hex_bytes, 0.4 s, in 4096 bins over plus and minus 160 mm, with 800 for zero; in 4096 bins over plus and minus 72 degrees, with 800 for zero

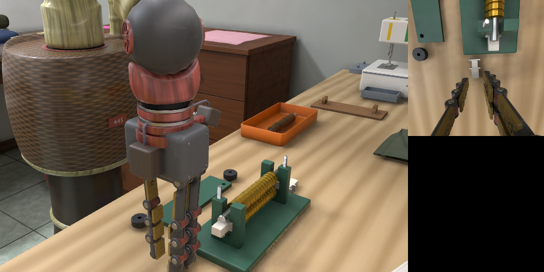R -43 338 429, 0 100 1, 81 1 -58, 30. Camera 383, 0 38 93, 100 -1 0

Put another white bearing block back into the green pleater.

7F98078EB8008007F2C5F
